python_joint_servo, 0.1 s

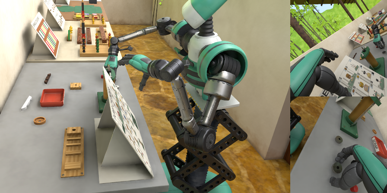R joints 83 86 -93 92 128 -63 -84, 422 -398 835, -1 1 -100, 25 97 1, 46, tips 15 16 124, 24 76 125, 7 79 125, -10 40 64, -21 39 58. L joints 29 26 25 129 92 -94 -21, 410 206 1118, 31 -52 -80, -41 69 -60, 96, tips 15 12 123, 21 -106 124, 4 -106 125, -13 -107 122, -28 -104 102. Torso joints 232. Base. Camera 584 1169 1536, -20 -86 -46, -98 19 7
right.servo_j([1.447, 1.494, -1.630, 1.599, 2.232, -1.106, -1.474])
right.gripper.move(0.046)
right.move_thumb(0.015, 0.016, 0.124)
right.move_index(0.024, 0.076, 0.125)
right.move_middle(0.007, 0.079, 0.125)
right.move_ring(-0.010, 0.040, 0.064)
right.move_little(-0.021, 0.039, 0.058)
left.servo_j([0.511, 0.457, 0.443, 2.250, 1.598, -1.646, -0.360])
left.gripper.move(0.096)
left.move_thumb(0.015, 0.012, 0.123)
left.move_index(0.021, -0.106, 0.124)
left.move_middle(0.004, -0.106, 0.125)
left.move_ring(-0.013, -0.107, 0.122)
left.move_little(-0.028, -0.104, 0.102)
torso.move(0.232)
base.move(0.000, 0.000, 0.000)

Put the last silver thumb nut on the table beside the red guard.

right.servo_j([1.477, 1.525, -1.590, 1.648, 2.209, -1.143, -1.402])
right.gripper.move(0.004)
right.move_thumb(0.018, 0.049, 0.115)
right.move_index(0.022, 0.061, 0.122)
right.move_middle(0.006, 0.063, 0.121)
right.move_ring(-0.010, 0.041, 0.062)
right.move_little(-0.021, 0.040, 0.057)
left.servo_j([0.511, 0.457, 0.446, 2.251, 1.599, -1.647, -0.360])
